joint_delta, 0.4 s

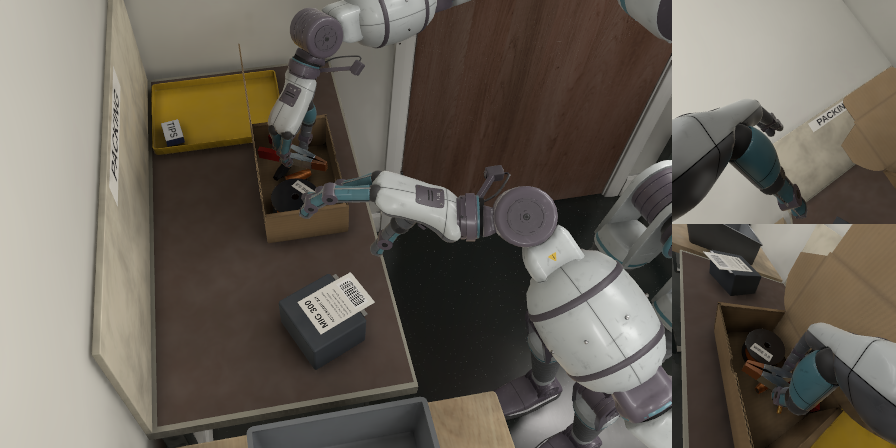R joints -5 56 8 102 74 -57 -30, 515 -526 873, 0 0 -100, 87 50 0, 15, tips 24 34 153, 23 82 155, 9 56 78. L joints 40 24 -59 127 -14 -57 51, 576 -149 1108, 62 -35 -71, -61 36 -71, 119, tips 22 14 152, 30 -130 154, 6 -130 154. Torso joints 565. Base. Camera 835 374 1888, -25 -55 -80, -91 42 0

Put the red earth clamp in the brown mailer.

R504486484482493515483486t502531489i505468488m500499501 B500500500
